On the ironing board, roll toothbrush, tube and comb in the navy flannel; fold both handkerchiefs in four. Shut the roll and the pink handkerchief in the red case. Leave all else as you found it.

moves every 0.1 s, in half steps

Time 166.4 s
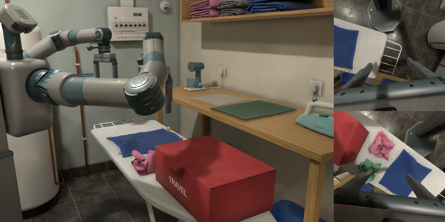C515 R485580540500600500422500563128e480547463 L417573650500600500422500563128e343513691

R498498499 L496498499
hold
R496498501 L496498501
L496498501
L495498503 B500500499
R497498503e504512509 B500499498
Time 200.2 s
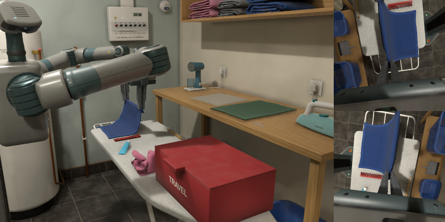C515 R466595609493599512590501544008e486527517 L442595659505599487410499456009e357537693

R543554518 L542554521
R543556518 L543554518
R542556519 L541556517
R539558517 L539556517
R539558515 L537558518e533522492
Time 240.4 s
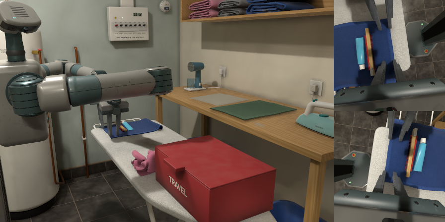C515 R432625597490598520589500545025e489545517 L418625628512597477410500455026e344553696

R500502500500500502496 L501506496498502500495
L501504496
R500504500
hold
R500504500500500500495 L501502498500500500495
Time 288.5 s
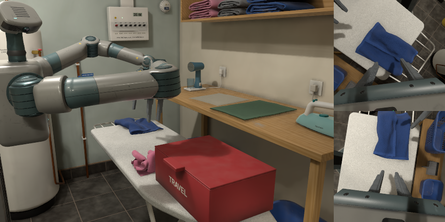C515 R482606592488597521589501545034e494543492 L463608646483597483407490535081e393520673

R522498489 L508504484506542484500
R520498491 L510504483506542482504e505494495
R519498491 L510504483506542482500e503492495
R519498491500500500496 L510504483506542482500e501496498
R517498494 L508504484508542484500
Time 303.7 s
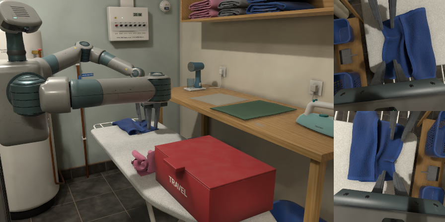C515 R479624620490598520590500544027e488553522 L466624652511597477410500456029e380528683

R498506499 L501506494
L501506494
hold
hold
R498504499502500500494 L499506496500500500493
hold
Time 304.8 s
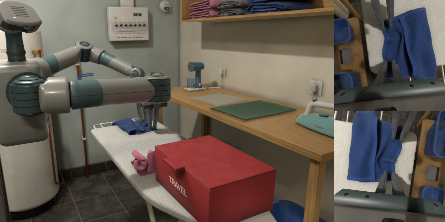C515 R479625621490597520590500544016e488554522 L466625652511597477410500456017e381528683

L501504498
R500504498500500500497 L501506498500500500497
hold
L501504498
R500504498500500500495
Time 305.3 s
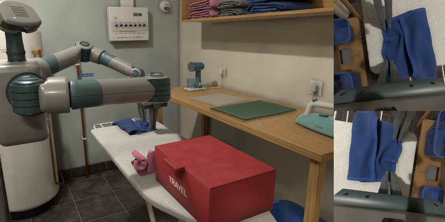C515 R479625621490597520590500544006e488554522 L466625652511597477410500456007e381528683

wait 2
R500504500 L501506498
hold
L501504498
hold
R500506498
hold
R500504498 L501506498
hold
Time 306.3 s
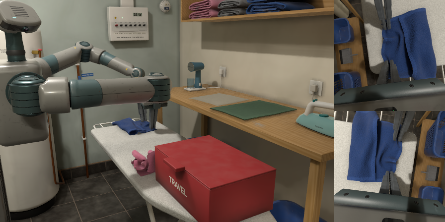C515 R479625621490597520590500544003e487554522 L466625652511597477410500456007e381528683

L501504498
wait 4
L501506498
hold
L501504498
hold
R500506498
hold
hold
R500504498 L501506498
hold
L501504498
hold
hold
R500506498
L501506498
R500504498
L501504498
hold
R500506498
hold
L501506498
R500504498
L501504498
hold
R500506498
hold
hold
R500504498 L501506498
hold
hold
L501504498
R500506498
hold
hold
R500504498
L501506498
hold
hold
R504504499 L501502498
R506500501 L501500498
R511496502 L504496499498500499500
R515490501 L504490499
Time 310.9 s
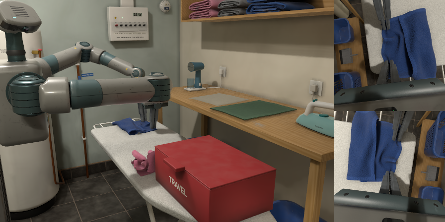C515 R480624621490597520590500544003e487554522 L466624652511597477410500456007e381528683

R516480498500498500500 L504480499
R514472497 L501472498500498498495
R506466492 L497466497
R502464489 L493464496
R495464487 L490462494
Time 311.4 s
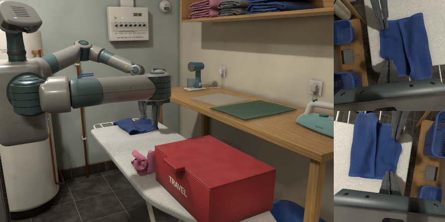C515 R482619621490597520589500545003e488551522 L467619652512596476411500455004e379526684

R493464487 L490464492
R490466486 L487466491
R488466484 L486466491
R486466485 L483466490
R484466483 L483466488
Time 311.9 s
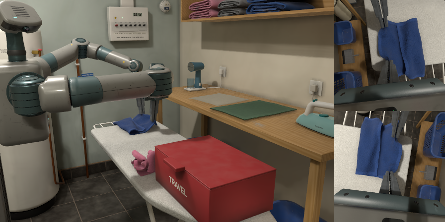C515 R480613618490597520589500545003e488547520 L464613651512596476411500455004e376523684

R484468483 L481468488
R481470482 L478470487
R479472482 L476474485
R475474483 L476474485e485484499
R475476481 L473474484e485484499
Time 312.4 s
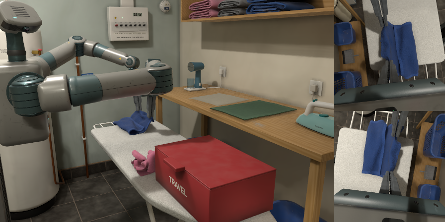C515 R476607616490597520589500545003e489544517 L460607649512596476411501455004e372520685

R473478482 L473476484e485484499
R473478482 L472478484
R471480482 L470480485
R471480482 L469482483
R469482483 L469482483
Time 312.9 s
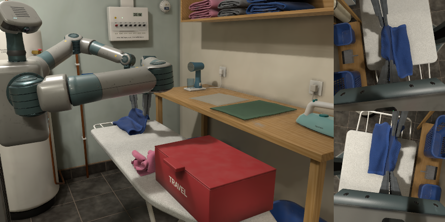C515 R471604613490597520589500545003e490542515 L454604646512596477411501455004e367517685

R469484483 L469484481
R469484483 L469484483
R469486481 L469484483
R469486481 L469484483
R469488481 L469486481
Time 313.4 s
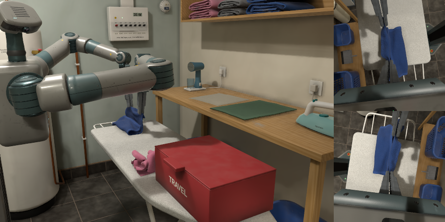C515 R465601609490597520589500545003e490540513 L448601643512596477411501455004e362515686

R469488483 L469488481
R469488483 L469490483
R472490484 L473492484
R478492487 L478494487e492494500
R483496490 L483494490
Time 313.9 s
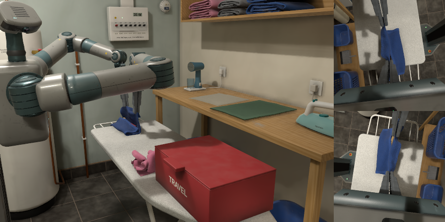C515 R460599607490597520589500545003e490538512 L443600640512596476411500455004e358514687

hold
hold
R497498497
hold
hold
R502498500 L501498498
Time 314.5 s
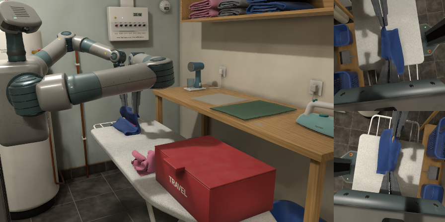C515 R459599607490597520589500545003e490538512 L442599640512596476411500455004e357513687

R506498501 L506498501
R511498503 L511498503
R518500506 L518500506
R523500509 L523500509
R528502512 L528502512
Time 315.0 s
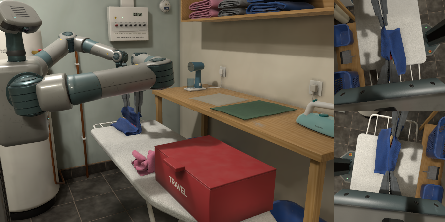C515 R462600608489597520589500545003e490538512 L445600642512596476411500455004e359514687

R530502513500502500500 L530502513
R530504513 L530504513
R530504513 L530504513502502500500
R529504511 L530506513
R531506511501500498500 L530508513
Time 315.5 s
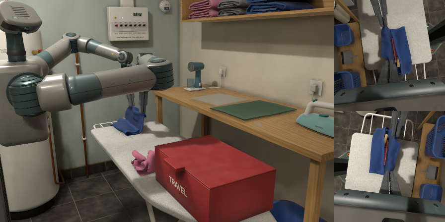C515 R468601611489597520590501544003e490540514 L452601645512597477410500456004e364515686

R531508511503500495500 L529510511501500498500e531502491
R530512513 L529510511e529502491
R530514513503500495500 L530512513503498495500e525506494
R528514512 L528514512
R528516512503500495500 L528516512503500495500
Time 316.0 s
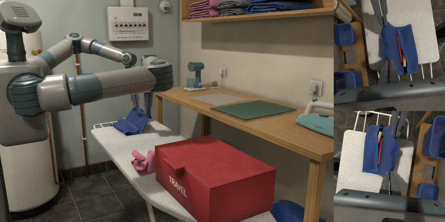C515 R474603614492597521590498544003e490541515 L458604648514597478410502456004e368516685

R528518512 L528518512503500495500
R525520510503500495500 L525518510503500495500
R525520510503500495500 L525520510503500495500
R523522509504500493500 L523522511504500493500
R523524509504500493500 L523524509504500493500
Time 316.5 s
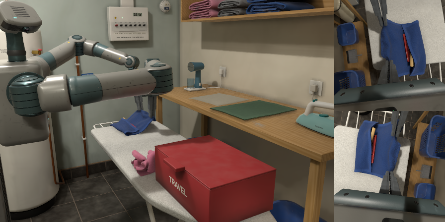C515 R479608617495597523589494544003e489544516 L463608650517596479410506456004e372519685

R523526509504500491500 L523524509504500491500
R520526507504500493500 L520526507504500493500
R520526507504500493500 L520528507504500491500
R518528506504502493500 L518528508504500493500
R518528506504502491500 L518528506504500491500
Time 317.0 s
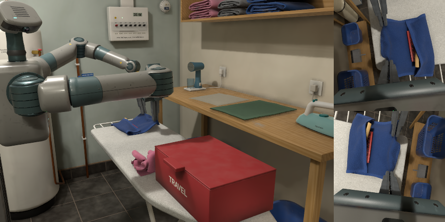C515 R484614619500597525589489544003e489547517 L467614652521596482411512456004e374522685

R518528506506500490500 L516528506504500491500
R516528506506500490500 L515528505506500490500
R516530506506500490500 L516528506506500490500e507528504
R514530505506500490500 L515528505506500490500e506536507
R509528502504500491500e499512502 L511528502504498491500e504534507
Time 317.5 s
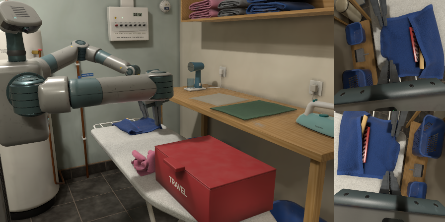C515 R487619620505596528588482543003e490550516 L470619654526595484411518457004e375526685

R504524501e499510504 L504524501
R500520498e500508502 L500518498503500495500
R497514497501500498500 L497514497
L497508497
R499502496
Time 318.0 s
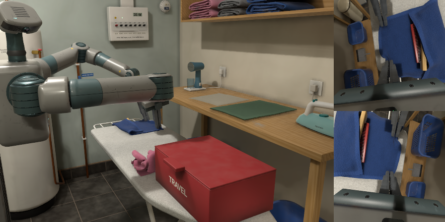C515 R487623621508595529588479543003e490551516 L471624654529595486412521457004e374529686

hold
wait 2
R501498498500500500510 L500498498499500502500
R502496500500500500519 L499498496495500505500
R504492501 L500496498495498512500
R504488501 L500496498492498516500
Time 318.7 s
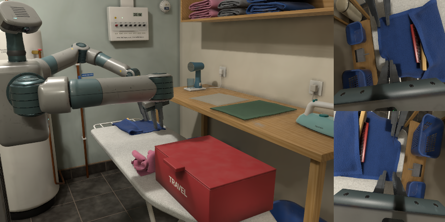C515 R487623621508595529588479543022e490551516 L471624654528595485412519457004e375530686

R502480500 L500496498491500521500
R500474498 L499496496487500524500
R497470497 L499496496488500526500
R495468495 L499494496486500528500
R491470496500500498500 L499496496486500528500
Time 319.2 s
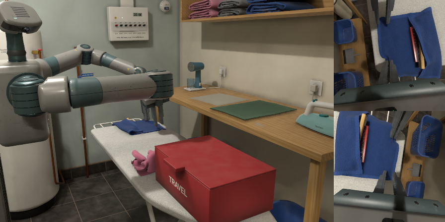C515 R488619621508595529588479543022e490549516 L471623654512597477410500456004e382532683

R487472497497500497497 L499496496486500528500
R479476499 L500498498489500523500
R473478500497502497500 L500498498491500521500
R470480503497502497500 L500496498492500518500
R466484504497500495500 L499496496492500516500
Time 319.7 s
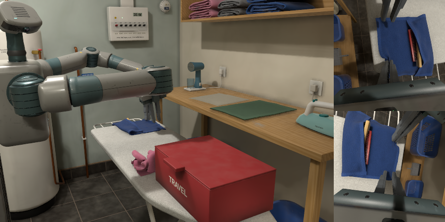C515 R484614621510596527588478543019e489545518 L471623654496595469412482456004e391536679

R466486506497500495496 L499496496492500516500
R465488506497500497493 L499498496494500516500
R467490508497502497500 L497498497494500516500
R465492508497502497500 L497498497494500516500
R465494510495502497500 L497496497493500514500
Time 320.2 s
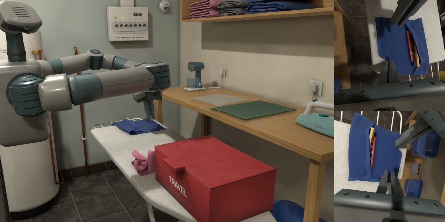C515 R478613623513596525587477543012e487542523 L471623654487593465414471457004e397539675

R466496512494500499497 L497496497495500512500
R467498516494500499500
R467500518492500502500
R469500518492502502500 L498498499499500502500
R470500520492502502500
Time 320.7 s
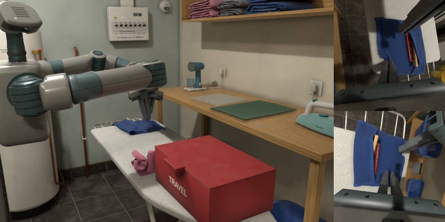C515 R471613627513597520587479544008e483541530 L471623654481590462416465458004e400540673

R470500520492502502500 L499498496499500502500
R470502522492502502503 L499498496
R472502519492500502503
R472504519492500502490 L497498497499500502500
R472506519490502502500
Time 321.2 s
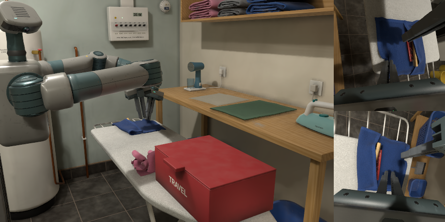C515 R466613631512598515588483544010e478541539 L471623654480590461417464459004e401541673

R473510517488502503500 L497496497499500502500
R477518514
R481524509 L499498496500500502500
R488530503 L499498496
R494532499
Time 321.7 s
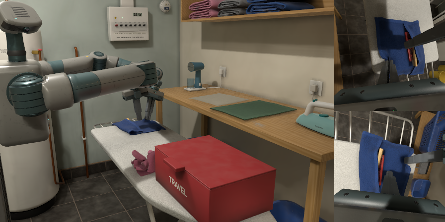C515 R462617634511599509589486544000e474543545 L471623654479589461417462459004e402541672

R496532499
R496528499
R498522499500500500500
R497516497
R499508496
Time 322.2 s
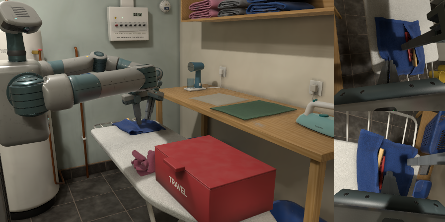C515 R461623634511599509589486544000e474547546 L471623654479589461417462459004e402541672

hold
R500500498
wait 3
R497498497
R495498495
R492498492
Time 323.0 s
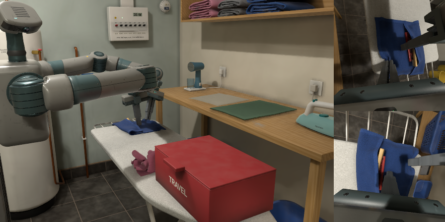C515 R461624634511599509589486544000e474547546 L471623654479589461417462459004e402541672

R489496490
R485496489
R483496490
R481498488
R481498488
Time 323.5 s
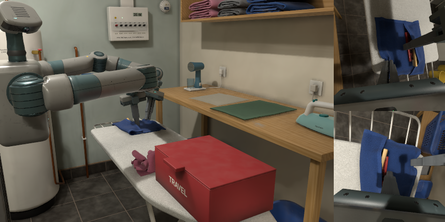C515 R458624633511599509589486544000e474547545 L471623654479589461417462459004e402541672

R481498488
R481498488
R481498488
R481498488
R481498488
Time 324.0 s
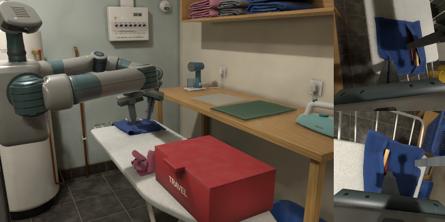C515 R455624631511599509589486544000e475546545 L471623654479589461417462459004e402541672

R483498488
R483498488
R485498489
R487498491
R490498492
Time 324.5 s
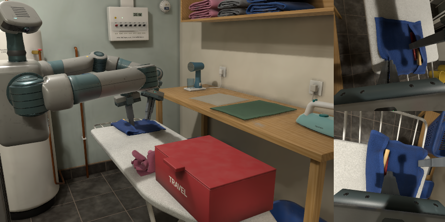C515 R452624630511599509589486544000e475546545 L471623654479589461417462459004e402541672

hold
hold
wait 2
R497498497
R495498497
R491498496
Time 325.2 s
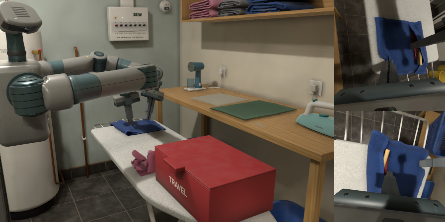C515 R451624629511599509589486544000e475546544 L471623654479589461417462459004e402541672

R488498495
R486498491
R485498489
R483498490
R483498490
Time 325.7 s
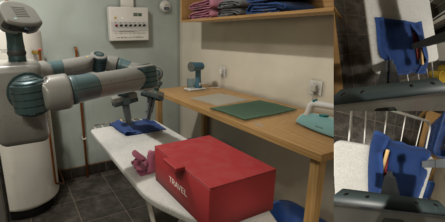C515 R448624628511599509589486544000e475546544 L471623654479589461417462459004e402541672

R481498490
R481498490
R483498490
R486498491
R488498493
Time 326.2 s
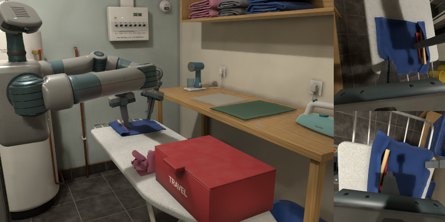C515 R445624627511599509589486544000e475545545 L471623654479589461417462459004e402541672

R490498494
hold
hold
hold
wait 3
R501492498
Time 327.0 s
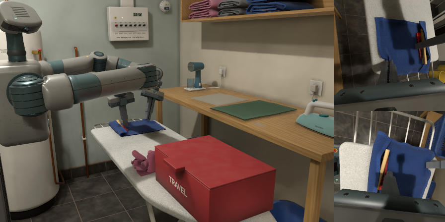C515 R444624626511599509589486544000e475545545 L471623654479589461417462459004e402541672

R503486497
R507476496
R511470495502500500510
R519464495502500501508
R527464493505500503510
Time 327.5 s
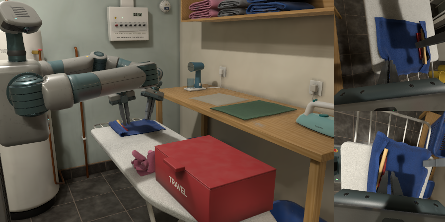C515 R446620626511599510589486544006e476543543 L471623654479589461417462459004e402541672

R535464490505500505500
R538468487505500505504
R541472484505500505500
R543476483505500505505
R546480485505498505500
